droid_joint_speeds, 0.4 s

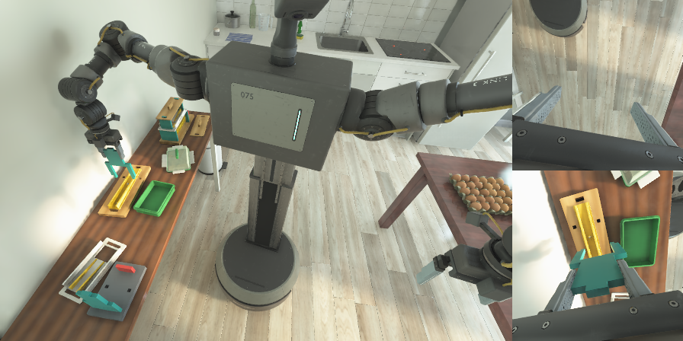R joints 83 116 -107 115 -67 -7 74, 147 -633 236, 0 0 -100, -23 97 0, 63. L joints -17 129 5 124 -56 22 138, 377 480 433, 0 0 -100, 0 100 0, 110. Torso joints 919. Base. Camera 668 116 936, -67 -18 -72, -31 95 5

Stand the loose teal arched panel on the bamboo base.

[0.13, 0.06, -0.59, -0.39, 0.47, -0.01, -0.50, 0.52, 0.02, 0.01, 0.00, 0.00, -0.01, 0.02, 0.00, 0.00, -0.006, 0.000, 0.000, 0.000]
